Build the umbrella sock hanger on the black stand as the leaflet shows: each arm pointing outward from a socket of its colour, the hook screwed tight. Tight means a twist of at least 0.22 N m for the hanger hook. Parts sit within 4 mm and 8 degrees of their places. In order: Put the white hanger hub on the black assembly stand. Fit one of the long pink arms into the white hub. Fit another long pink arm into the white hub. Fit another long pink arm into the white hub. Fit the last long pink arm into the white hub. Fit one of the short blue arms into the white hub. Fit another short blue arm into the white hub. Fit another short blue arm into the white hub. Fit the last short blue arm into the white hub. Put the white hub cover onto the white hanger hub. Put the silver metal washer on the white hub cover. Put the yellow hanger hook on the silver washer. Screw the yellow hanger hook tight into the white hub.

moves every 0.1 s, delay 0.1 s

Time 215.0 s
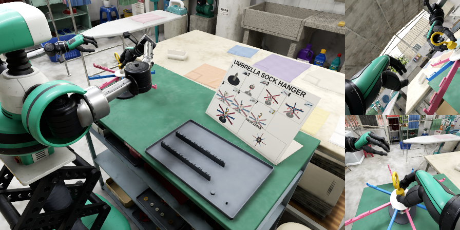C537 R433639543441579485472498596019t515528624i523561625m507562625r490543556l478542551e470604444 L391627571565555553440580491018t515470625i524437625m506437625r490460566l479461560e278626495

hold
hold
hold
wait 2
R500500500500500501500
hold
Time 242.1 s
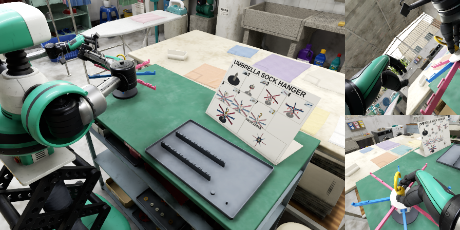C537 R433643542520574564595500470020t515527625i525562626m506563625r490542556l478542551e453607454 L392628571565553554441581492018t515470625i524437625m506437625r490460566l479461560e278626495

hold
hold
hold
Rt502513497i498493498m500494498r500501500
Rt500501500i500499500m500499500r500501500
Rt500499500i500501500m500501500r500499500
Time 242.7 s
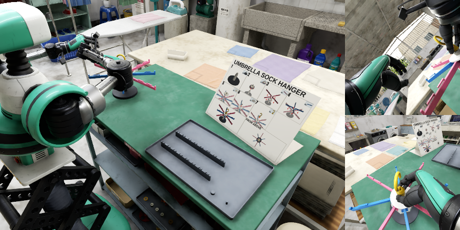C537 R433643542522574563595500468022t515526625i524562626m506563625r490543556l478542551e451608455 L392628571565553554441580492018t515470625i524437625m506437625r490460566l479461560e278626495

Rt500499500i500502500m500502500r500499500
Rt500499500i500503500m500503500
Rt500499500i500503500m500503500
R500500500t500494499i500509500m500508500r500500503l500499501
Rt500489499i499512500m500510500r500499504l500498505
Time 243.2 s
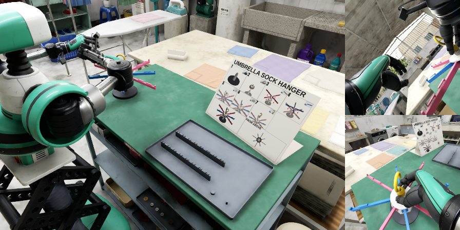C537 R433644542521574563595500468030t515522625i525567626m506568625r490542556l478541551e451608455 L392628571565553554441580492018t515470625i524437625m506437625r490460566l479461560e278626495

Rt500490499r500499508l500499504
Rt500497500m500505500l501499506
hold
Rt500503500r500500502l501499504
Rr500500502l500500502
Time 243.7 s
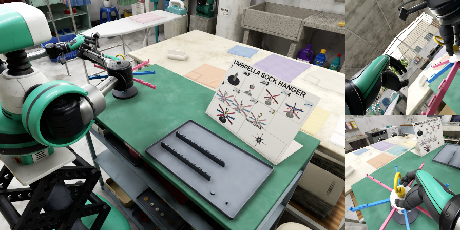C537 R433644542521574563595500468046t515516624i524577626m506577625r491540565l479539559e451608455 L392628571565553554441580492018t515470625i524437625m506437625r490460566l479461560e278626495

hold
R500499499500498500500l500500501
R501499499501493500500
R502500499501484500500
R504500500500474500500e537495479
R505500499500466500500e545493471
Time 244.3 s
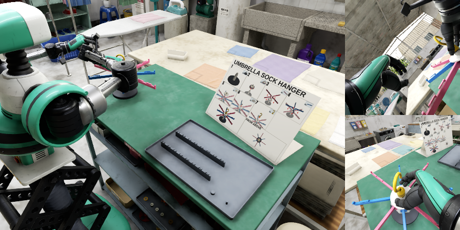C537 R433644542508574567599500489046t515517624i524577626m506577625r490540566l479539560e460607451 L392628571565553554441581492018t515470625i524437625m506437625r490460566l479461560e278626495

R506499499500461500500e548495464
R505500500500458500500e546499460
R505498501500458501500e539500461
R504499502500457501500e531500464
R503499503500457501500e524499468
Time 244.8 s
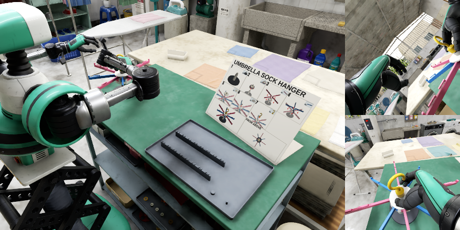C537 R434644542463575555583500556046t515517624i524577626m506577625r490540566l479539560e481606433 L392628571565553554441581492018t515470625i524437625m506437625r490460566l479461560e278626495

R503499503501460500500
R503498503501465500500
R503498503501470501500
R502498504501472501500
R502499504501472500500
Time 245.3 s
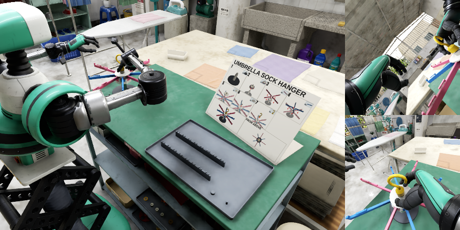C537 R434644543438575525538500593046t515517624i524577626m506577625r490540566l479539560e484606428 L392628571565553554441580492018t515470625i524437625m506437625r490460566l479461560e278626495

R501498505501471500500
R501499504500469500500
R499499504500466500500
R498500503501469500500
R497500502501476501500
